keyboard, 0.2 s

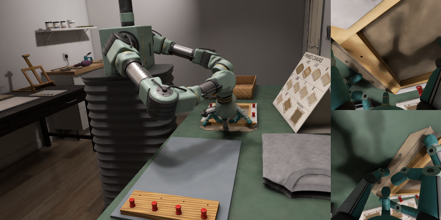R 224 428 1064, 12 93 34, 28 -36 89, 11, tips 0 3 145, 17 10 108, -16 10 108. L 249 436 1151, 6 100 -7, 30 5 95, 142, tips 0 109 127, 97 -56 127, -96 -55 128. Base. Camera 441, -2 29 96, 100 8 0

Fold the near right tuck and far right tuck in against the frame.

R> z6 thumb 0 -1 1 L> f3 k2 j1
